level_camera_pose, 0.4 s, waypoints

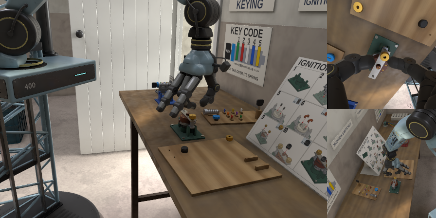R 116 267 799, 2 100 -1, -78 1 -62, 23, tips 0 -24 158, 30 125 156, 0 22 160, -30 125 157. Camera 376, 1 33 94, 100 -3 0
R529567450502600499422501438023t500500500i500500500m500500500r500500500

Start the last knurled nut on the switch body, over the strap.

R539566447519598496438509422023
